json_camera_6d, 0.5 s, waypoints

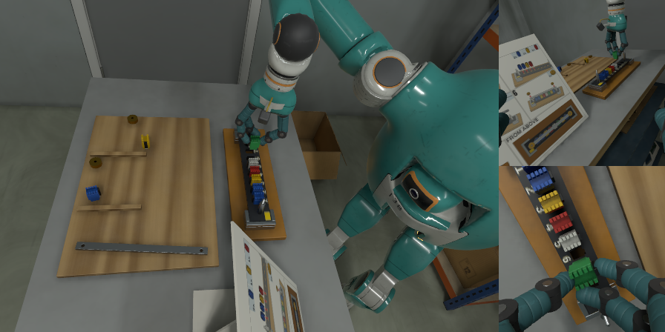R 16 -62 675, -25 61 75, -94 -34 -4, 8, tips 0 -14 145, 12 19 147, -12 2 141. L 318 220 364, -79 -42 44, 59 -34 74, 126, tips 0 75 145, 12 -74 147, -12 -74 147. Base. Camera 1439, 15 -61 -78
{"right": {"position": [0.016, -0.062, 0.675], "rotation": [-0.233, 0.712, -0.662, -0.939, -0.341, -0.036], "gripper": 0.008, "thumb": [0.000, -0.014, 0.145], "index": [0.012, 0.019, 0.147], "middle": [-0.012, 0.002, 0.141]}, "left": {"position": [0.318, 0.220, 0.364], "rotation": [0.163, -0.841, -0.515, 0.588, -0.337, 0.736], "gripper": 0.126, "thumb": [0.000, 0.075, 0.145], "index": [0.012, -0.074, 0.147], "middle": [-0.012, -0.074, 0.147]}, "base": [0.000, 0.000, 0.000]}

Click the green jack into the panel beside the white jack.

{"right": {"position": [0.013, -0.047, 0.694], "rotation": [-0.233, 0.712, -0.662, -0.939, -0.341, -0.036], "gripper": 0.000, "thumb": [0.000, -0.002, 0.139], "index": [0.012, -0.003, 0.139], "middle": [-0.012, 0.001, 0.141]}, "left": {"position": [0.318, 0.220, 0.364], "rotation": [0.163, -0.841, -0.515, 0.588, -0.337, 0.736], "gripper": 0.126, "thumb": [0.000, 0.075, 0.145], "index": [0.012, -0.074, 0.147], "middle": [-0.012, -0.074, 0.147]}, "base": [0.000, 0.000, 0.000]}
